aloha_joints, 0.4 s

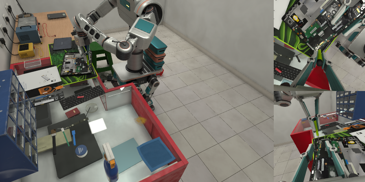R joints 49 26 -66 99 -96 38 -55, 520 111 898, 10 95 -30, 99 -10 3, 42. L joints 71 39 -61 107 130 -138 -135, 526 233 923, 0 0 -100, -93 -37 -1, 13. Torso joints 267. Camera 670 1339 1595, -33 -65 -68, -90 43 3
[1.244, 0.688, -1.072, 1.859, 2.273, -2.416, -2.352, 0.09, 0.857, 0.452, -1.147, 1.722, -1.674, 0.658, -0.964, 0.29, 0.267]

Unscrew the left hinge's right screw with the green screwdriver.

[1.391, 0.737, -1.280, 1.857, 2.206, -2.178, -1.439, 0.00, 0.859, 0.451, -1.147, 1.720, -1.674, 0.659, -0.964, 0.29, 0.267]
